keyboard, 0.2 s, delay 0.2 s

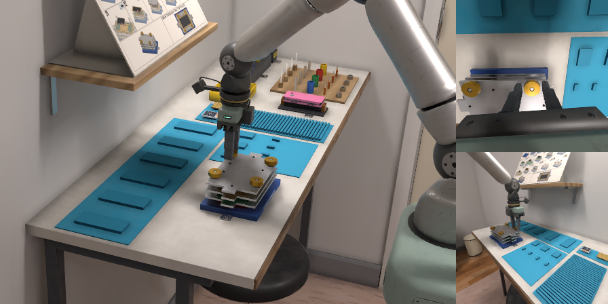R 46 759 1595, 0 100 0, 26 0 97, 36. Camera 839, 2 43 90, 100 -5 0

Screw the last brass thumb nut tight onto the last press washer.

> q25
